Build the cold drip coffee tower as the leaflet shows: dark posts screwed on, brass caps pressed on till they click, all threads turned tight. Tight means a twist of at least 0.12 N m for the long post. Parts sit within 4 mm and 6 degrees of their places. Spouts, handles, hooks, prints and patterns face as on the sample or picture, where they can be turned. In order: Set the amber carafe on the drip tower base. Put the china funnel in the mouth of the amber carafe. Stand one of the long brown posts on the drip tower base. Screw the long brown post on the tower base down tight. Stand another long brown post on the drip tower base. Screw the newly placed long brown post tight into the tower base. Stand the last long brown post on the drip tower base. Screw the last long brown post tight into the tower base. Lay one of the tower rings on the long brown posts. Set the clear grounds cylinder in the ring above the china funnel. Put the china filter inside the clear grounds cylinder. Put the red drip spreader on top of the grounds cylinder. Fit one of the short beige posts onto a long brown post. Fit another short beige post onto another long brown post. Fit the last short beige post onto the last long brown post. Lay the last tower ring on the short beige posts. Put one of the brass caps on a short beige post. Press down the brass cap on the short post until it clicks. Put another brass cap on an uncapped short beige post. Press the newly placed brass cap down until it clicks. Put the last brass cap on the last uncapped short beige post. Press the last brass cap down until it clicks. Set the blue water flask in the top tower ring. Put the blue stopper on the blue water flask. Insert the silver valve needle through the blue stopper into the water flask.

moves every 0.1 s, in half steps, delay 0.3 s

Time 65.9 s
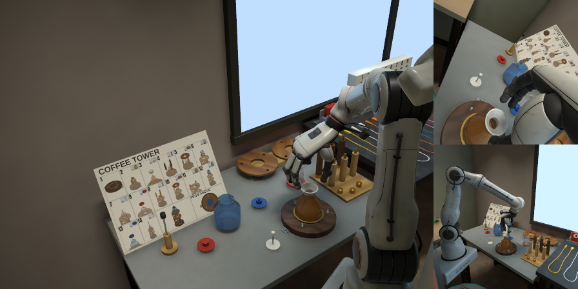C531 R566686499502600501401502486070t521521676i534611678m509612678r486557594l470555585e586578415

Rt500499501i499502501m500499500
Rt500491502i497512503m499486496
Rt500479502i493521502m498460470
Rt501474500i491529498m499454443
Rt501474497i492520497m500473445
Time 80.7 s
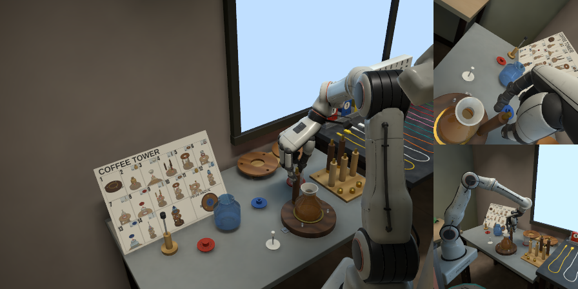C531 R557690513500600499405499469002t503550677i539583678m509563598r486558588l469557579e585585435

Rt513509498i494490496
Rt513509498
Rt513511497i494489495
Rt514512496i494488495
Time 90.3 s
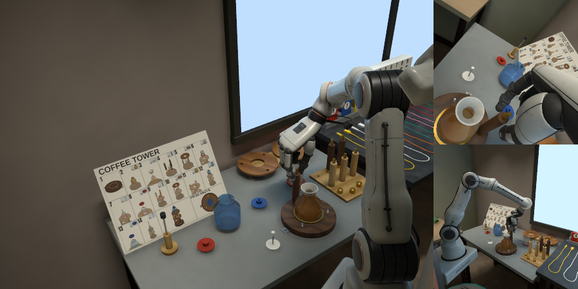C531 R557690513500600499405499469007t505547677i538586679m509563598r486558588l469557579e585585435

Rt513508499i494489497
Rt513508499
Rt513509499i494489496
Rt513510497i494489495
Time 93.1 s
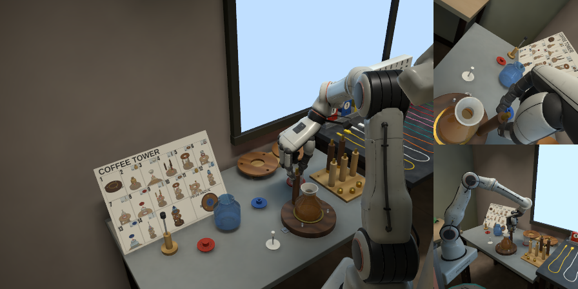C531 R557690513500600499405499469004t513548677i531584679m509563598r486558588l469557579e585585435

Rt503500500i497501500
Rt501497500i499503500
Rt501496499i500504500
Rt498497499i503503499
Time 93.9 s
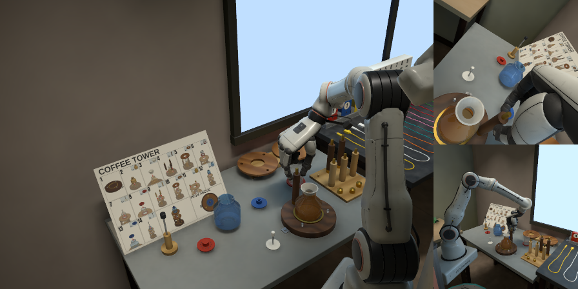C531 R557690513500600499405499469014t520542677i524590678m510563598r486558588l469557579e585585435

Rt501511499i500490498
Rt510514498i494486496
Rt512514498i493485496
Rt513508500i494489497
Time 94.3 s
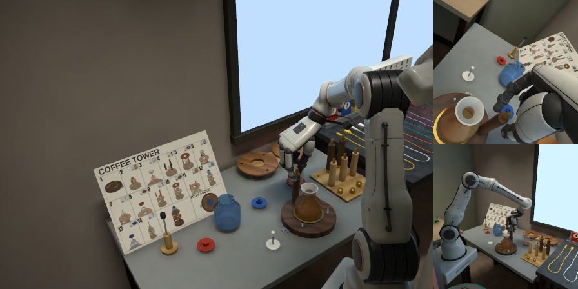C531 R557690513500600499405499469001t504550677i540582678m509563598r486558588l469557579e585585435

Rt513508499i494490496
Rt514509498i494490495
Rt514511497i493489495
Rt514512496i493488495
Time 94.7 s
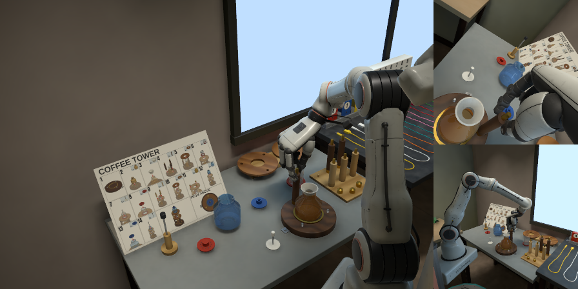C531 R557690513500600499405499469000t507552677i536580679m509563598r486558588l469557579e585585435

Rt514513495i494486494
Rt513515495i495485495
Ri496485495
Rt509517495
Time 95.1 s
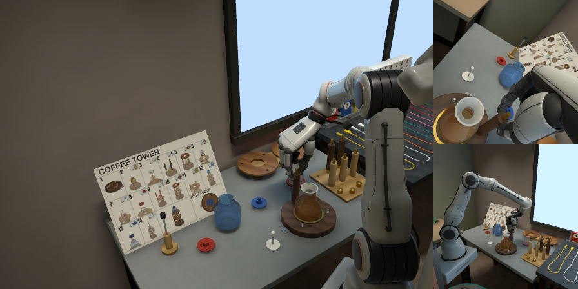C531 R557690513500600499405499469005t514548677i529585679m509563598r486558588l469557579e585585435

Rt502499499i499502499
Rt500496499i500505499
Rt499496500i501504500
R500498497t494498500i506502500
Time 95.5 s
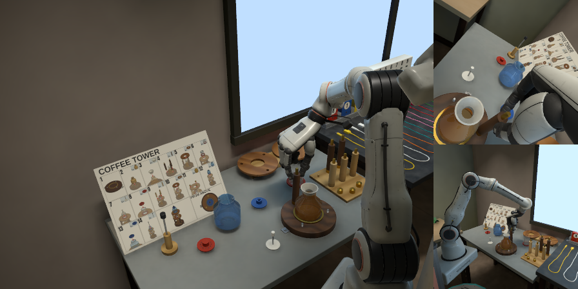C531 R557690513499600499405499469008t522546677i522586679m510563598r486558588l469557579e585585435

Rt487502500i512498500
Rt484507500i515493500
Rt488509500i511492500
Rt497510499i503491499
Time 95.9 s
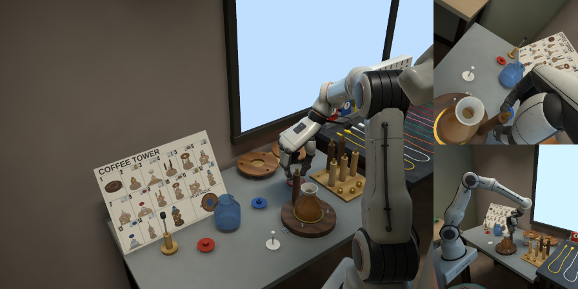C531 R557690513500600499405499469014t518542677i526590678m510563598r486558588l469557579e585585435

Rt507513498i496488497
Rt512514498i493485496
Rt513509500i494489497
Rt513509499
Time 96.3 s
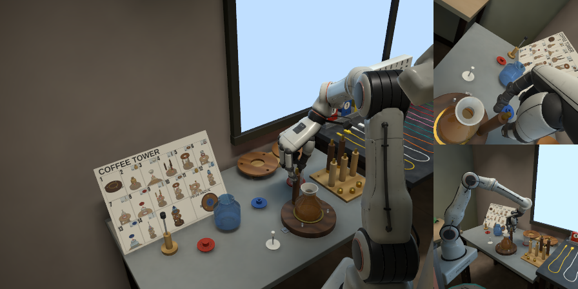C531 R557690513500600499405499469000t505552677i539581678m509563598r486558588l469557579e585585435

Rt513509498i494489496
Rt514510497i494489495
Rt514511496i493488494
Rt514512496i494488495
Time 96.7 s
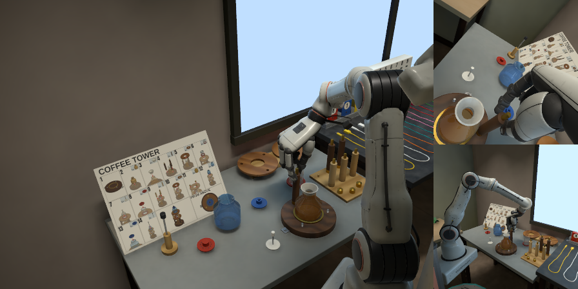C531 R557690513500600499405499469000t508552677i536581679m509563598r486558588l469557579e585585435

Rt513514495i494486494
Rt512516495i496485495
Ri497485495
Rt503500500i498501500
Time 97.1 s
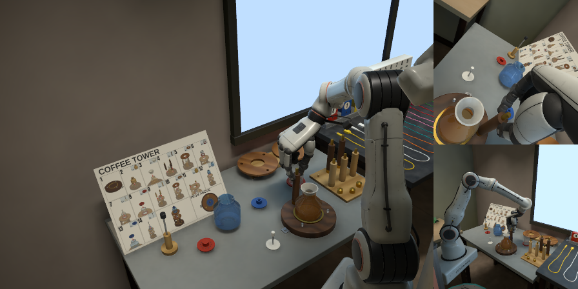C531 R557690513500600499405499469006t515547677i528585679m509563598r486558588l469557579e585585435

Rt501497500i499504500
Rt500496499i500504500
Rt496497499i503503499
Rt490500500i510500500
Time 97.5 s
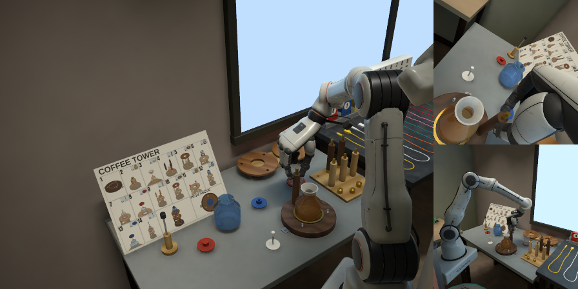C531 R557690513500600499405499469009t521545677i522587679m510563598r486558588l469557579e585585435

Rt485505500i515495500
Rt485509500i514492500
Rt493510499i507491499
Rt503512499i498489498
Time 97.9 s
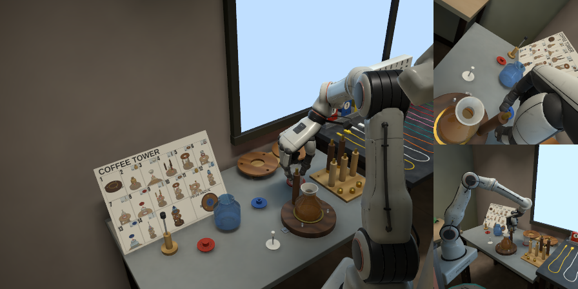C531 R557690513500600499405499469013t514542677i530590678m510563598r486558588l469557579e585585435

Rt511514498i493486496
Rt512513498i493486496
Rt513509499i494489496
Rt514508499
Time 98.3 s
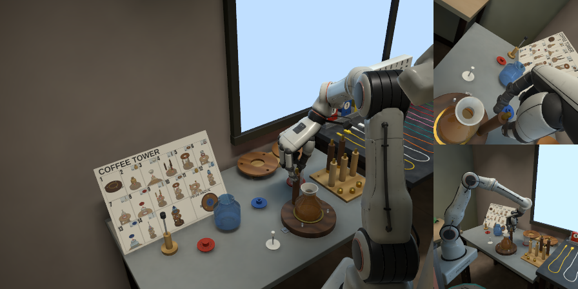C531 R557690513500600499405499469000t505553676i538580678m509563598r486558588l469557579e585585435

Rt514509498i494489496
Rt513510497i494489495
Rt513512496i493488495
Rt514513495i494487494
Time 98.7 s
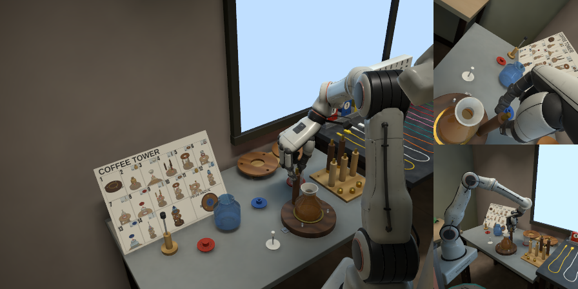C531 R557690513500600499405499469000t509552677i535581679m509563598r486558588l469557579e585585435

Ri495486495
Rt511516495i497485495
hold
Rt502498500i498502500
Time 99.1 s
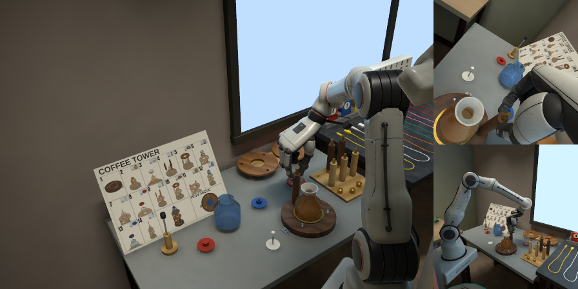C531 R557690513500600499405499469007t517547677i527585679m509563598r486558588l469557579e585585435

Rt500495500i499505500
Rt498496500i501504500
Rt492499500i507501500
Rt486504500i513497500
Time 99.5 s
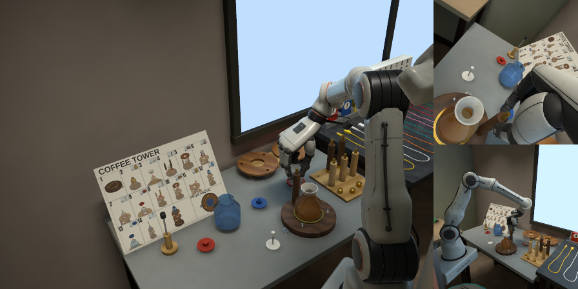C531 R557690513500600499405499469010t521545677i522587679m510563598r486558588l469557579e585585435

Rt484508500i515493500
Rt490509499i510492499
Rt500510499i502491498
Rt509513499i495487497
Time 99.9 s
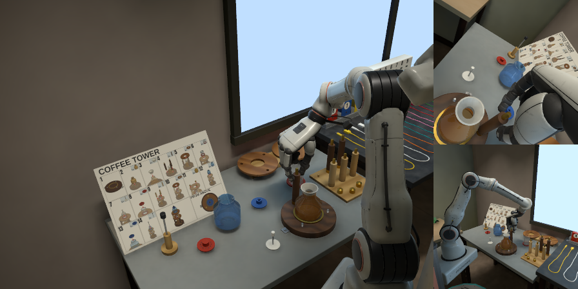C531 R557690513500600499405499469011t510544677i533588679m509563598r486558588l469557579e585585435

Rt512514498i493485496
Rt513509499i494489497
hold
Rt514509498i494489496
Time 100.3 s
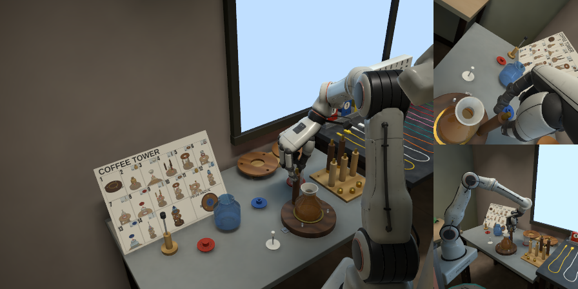C531 R557690513500600499405499469000t506553677i538580678m509563598r486558588l469557579e585585435

Rt514511497i494489495
Rt514512496i493488494
Rt514514495i493487494
R501500499t513515495
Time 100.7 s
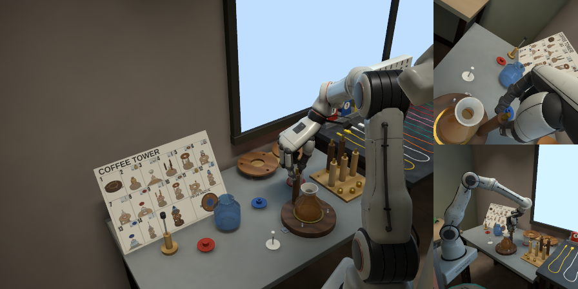C531 R557690513500600499405499469001t509550677i534582679m509563598r486558588l469557579e585585435

Rt512516495i496485495
hold
Rt503499499i497501500
Rt501496499i500504500
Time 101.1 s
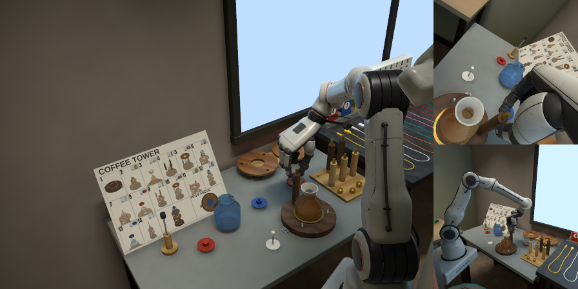C531 R557690513500600499405499469007t517546677i526585679m509563598r486558588l469557579e585585435

Rt500496500i501505500
Rt495498500i505503500
Rt488502500i511499500
Rt484507500i514494500
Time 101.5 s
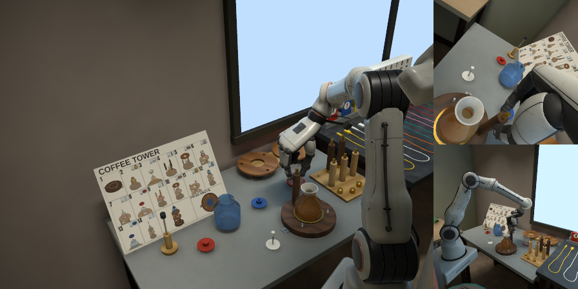C531 R557690513500600499405499469012t522543677i522589679m510563598r486558588l469557579e585585435

Rt486509500i512492500
Rt495509500i505491499
Rt505512499i497488497
Rt512514498i493485496
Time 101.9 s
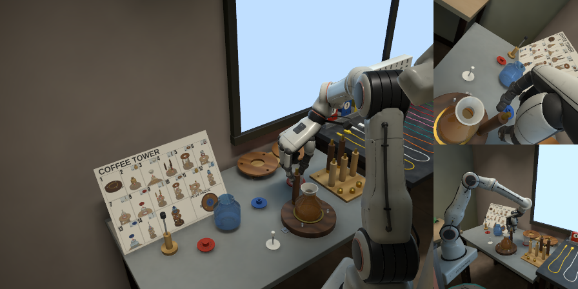C531 R557690513500600499405499469008t507546677i536587679m509563598r486558588l469557579e585585435

Rt514509499i494489497
hold
Rt513509498i494489495
Rt513510497
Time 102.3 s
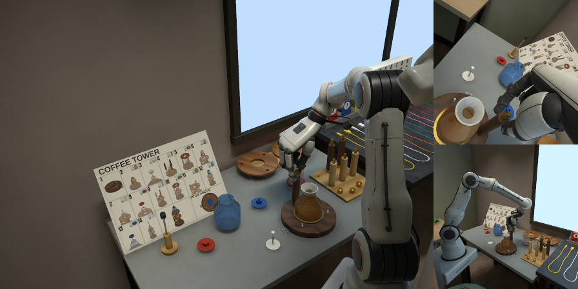C531 R557690513500600499405499469000t506554677i537580679m509563598r486558588l469557579e585585435

Rt514511496i493488494
Rt514513496i493487495
Rt514514495
Rt512516495i495486495
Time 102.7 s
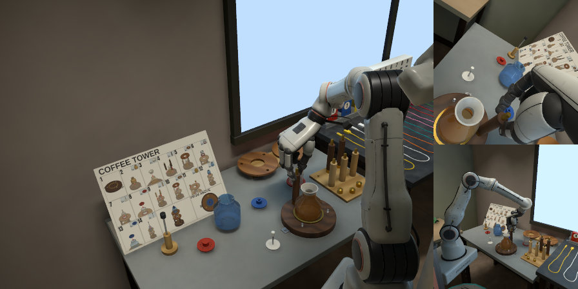C531 R557690513500600499405499469002t510550677i533583679m509563598r486558588l469557579e585585435

Rt510517495
Rt504500499i497501499
Rt501498499i499503499
Rt501496500i500505500
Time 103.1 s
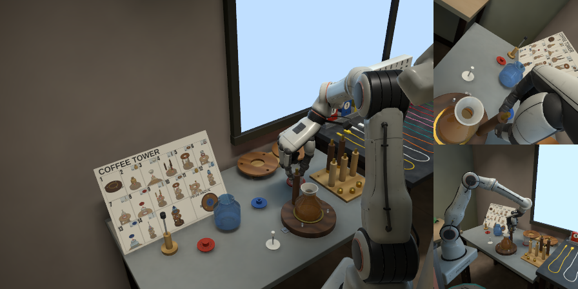C531 R557690513500600499405499469008t519546677i524586679m509563598r486558588l469557579e585585435

Rt498497500i503503500
Rt491500500i509500500
Rt485504500i514496500
Rt485508500i514492500
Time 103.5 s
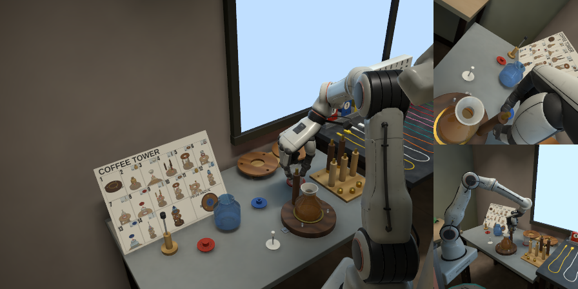C531 R557690513500600499405499469013t522543677i522590678m510563598r486558588l469557579e585585435

Rt491509500i508492500
Rt501511499i500490498
Rt510514498i494486496
Rt512514498i493485496
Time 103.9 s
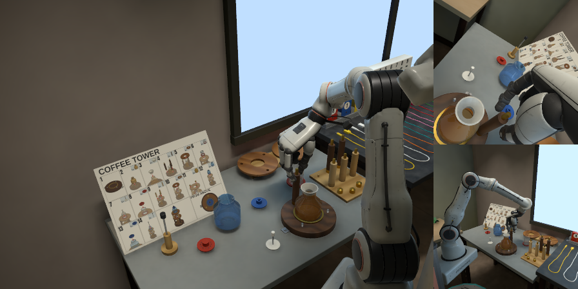C531 R557690513500600499405499469006t505547677i539585678m509563598r486558588l469557579e585585435

Rt513508499i494489497
Ri494490496
Rt514509498i494490495
Rt514511497i494489495
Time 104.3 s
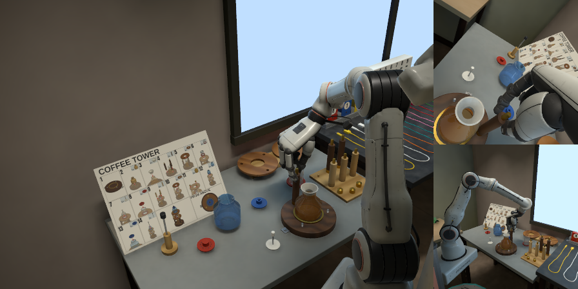C531 R557690513500600499405499469000t506553677i537579679m509563598r486558588l469557579e585585435

Rt514512496i493488495
Rt514513495i493487494
Rt513515495i495486495
Rt511517495i497485495
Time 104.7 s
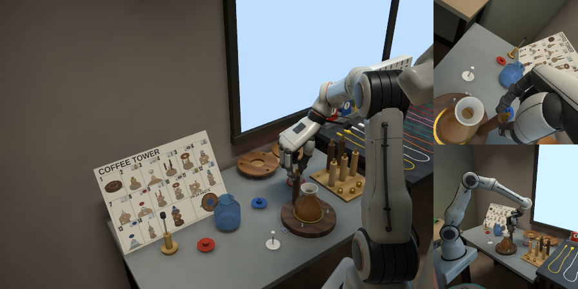C531 R557690513500600499405499469003t511549677i532583679m509563598r486558588l469557579e585585435

hold
Rt502499500i498502500
Rt500496499i499504500
Rt499496499i500504500
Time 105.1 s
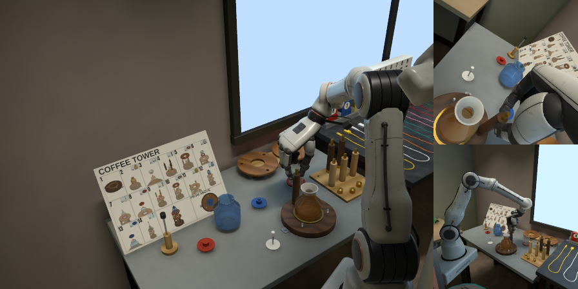C531 R557690513500600499405499469008t521546677i523586679m510563598r486558588l469557579e585585435

R500500497t494498500i506502500
Rt487502500i512498500
Rt484507500i515494500
Rt488509500i511492500
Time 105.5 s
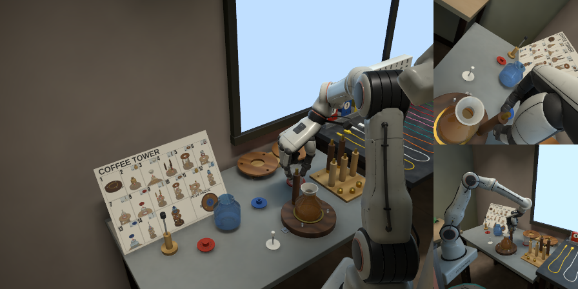C531 R557690513500600499405499469013t521542677i523590679m510563598r486558588l469557579e585585435

Rt497510500i503491499
Rt507513499i496487497
Rt512515497i493485495
Rt513509499i494489497
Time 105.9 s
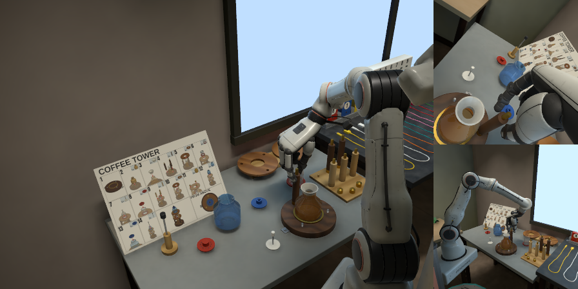C531 R557691513500600499405499469003t503549677i539583679m509563598r486558588l469557579e585585435

Rt513508499i494489496
Rt514509498
Rt514510497i494489495
Rt514512496i493488494
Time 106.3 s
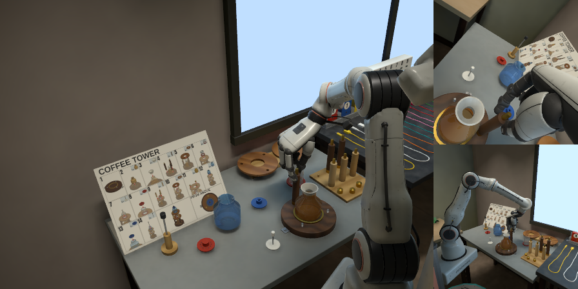C531 R557690513500600499405499469000t507553677i536580679m509563598r486558588l469557579e585585435

Rt514513495i493487494
Rt514515495i495486495
Rt512516495i496485495
Rt510517495
